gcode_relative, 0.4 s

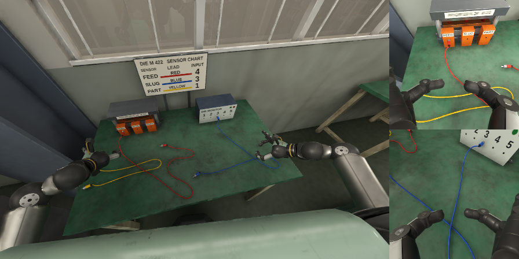R 466 -389 99, 52 53 -67, 78 -61 12, 32, tips 0 -26 129, 23 103 129, 0 24 131, -23 103 129. L 476 369 168, 75 6 -66, 0 -100 -9, 31, tips 0 25 129, 23 -102 129, 0 -24 131, -23 -103 129. Base. Camera 128 -8 719, 63 -6 -77, -9 -100 0

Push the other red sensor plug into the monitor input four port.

T1 G91 G1 X-0.4 Y-0.7 Z-0.1 A0.0 B0.0 C0.0 S32.6
T2 G91 G1 X-0.1 Y-0.6 Z0.3 A0.0 B0.0 C0.0 S31.7
M100 (base) 1.0 4.1 2.5
